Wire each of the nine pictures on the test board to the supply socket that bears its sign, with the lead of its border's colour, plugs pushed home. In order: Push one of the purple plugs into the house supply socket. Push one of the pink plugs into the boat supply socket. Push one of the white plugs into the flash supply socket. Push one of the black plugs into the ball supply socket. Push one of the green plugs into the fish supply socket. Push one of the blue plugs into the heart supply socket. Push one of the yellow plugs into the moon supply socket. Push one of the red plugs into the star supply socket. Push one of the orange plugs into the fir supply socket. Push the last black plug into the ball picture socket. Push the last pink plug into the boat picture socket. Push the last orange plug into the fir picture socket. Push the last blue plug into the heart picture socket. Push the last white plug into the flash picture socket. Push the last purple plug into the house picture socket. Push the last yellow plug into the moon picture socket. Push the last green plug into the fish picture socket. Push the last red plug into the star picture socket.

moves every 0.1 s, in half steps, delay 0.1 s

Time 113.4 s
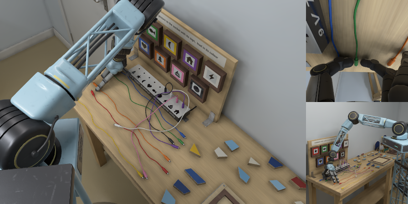C553 R447782516473594521428495431017t500479658i530624657m500519660r470625657e492623440

hold
hold
R501508497
R502512496t500499502
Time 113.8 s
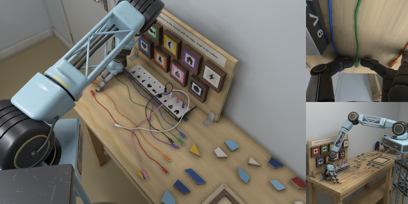C553 R447783517473594522428495431016t500480657i530625657m500519660r470625657e492623440

Rt500498502
Rt500498503
hold
hold
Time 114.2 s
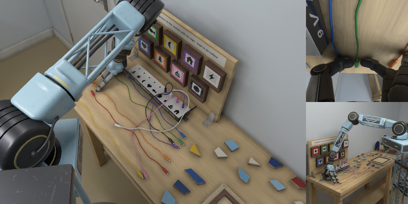C553 R447783517473594522428495431016t500480656i530625657m500519660r470625657e492623440

Rt500501502m500497500
Rt500503501m500495500
hold
Rt500503502m500496501
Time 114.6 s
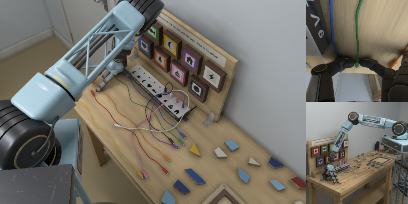C553 R448783517473594522428495431010t500482656i530625656m500515659r470625657e492623440

Rm500496501
Rt500502502m500496501
R499512496t500499501m500498499
Rt500502500i500496504m500495498r500496503
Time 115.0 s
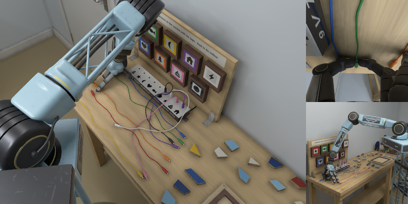C553 R448783517473594522428495431006t500484657i530625656m500513660r470625657e492623440

Ri500493506r500493506
Rm500495498
Rt500502500i500494505r500494505
Ri500493506m500494497r500493505
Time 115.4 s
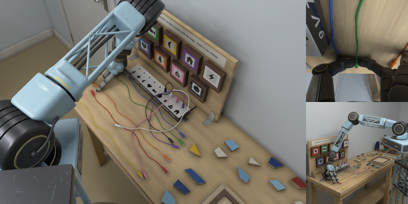C553 R448783517473594521428495431005t500484656i530623658m500512660r470618663e492624440

R499508496t500503500i500492506r500493505
R499500496t500504499m500493496r500493504
R499484498i500492506m500492496r500494504
R500466500t500505498i500492506m500491495r500494504
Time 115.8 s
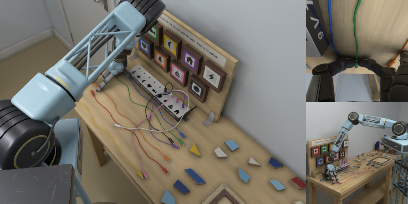C553 R448781516473594521428494431005t500484657i530617663m500512660r470608669e493623439

R498460501i500492506m500490495r500495503
Ri500492505r500493504
Rt500503499i500492505m500494497r500492504
R500502500i500492505r500492504
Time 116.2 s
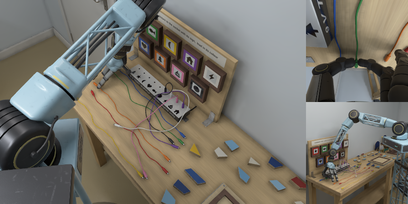C553 R448777516473594521428495431005t500483657i530608669m500511660r470601673e492618438

Ri500492505
Ri500492505m500494497r500496502
R502498499t500505498i500493503m500492496r500499500
R505490497498498494500t500508496i500497501m500487493r500502499
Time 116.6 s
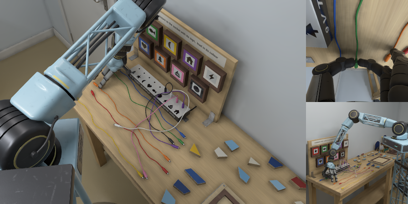C553 R448777516473594521428495431005t500483657i530599675m500511660r470596676e493618438

R512476492494496484500t500509495i500498501m500485491r500501500
R519456485491492472500t500510494i500499501m500484490
R532442479486490461500t500511494m500483489
R543430474480488451500t500512494i500501500m500482489r500501500e366396536
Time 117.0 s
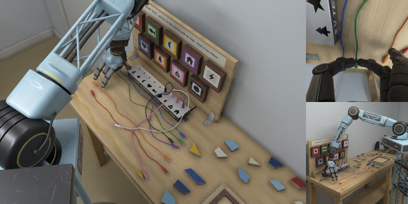C553 R452769513488598515431503428004t500484658i530597676m500511660r470597675e478603444

R551428469475488444500t500512493i500503498m500481488r500502499e372414527
R556438465473488441500t500512493i500504498m500480488r500503498e373440526
R558450464473486441500i500504498m500479487r500504498e373466529
R559458466470486441500t500513492i500504498m500479486r500504498e377490531
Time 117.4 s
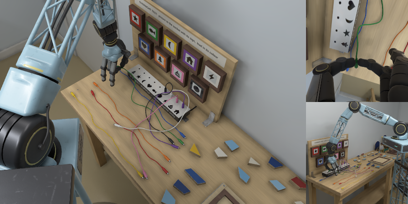C553 R464757506524597499442514420004t500484658i530601674m500511661r470600674e454590449

R559462466469488442500m500478485r500503498
R559468463467490443500t500514491
R561470462467490443500m500477484
R567476463465490444500
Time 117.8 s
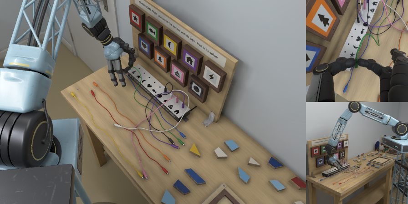C553 R477750498559579484455516412004t500484658i530603672m500511661r470603672e434593454

R573484466465490444500t500515490i500499500m500476483r500499501
R585498465465492447500e434600534
R594512469467494450500t500516490i500498501m500474482r500498501
R597528472471496457500
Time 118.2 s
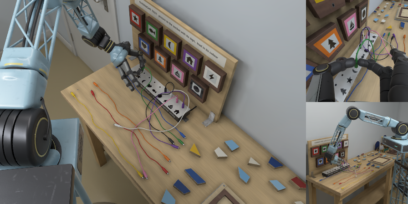C553 R494748491583548473465508407004t500484658i530602673m500511661r470602673e422610460

R592542475477498465500t500517489i500498501m500473481r500498501
R572546481485498477500
R548544485490498485500t500518488i500498501m500472479r500498501
R524532493
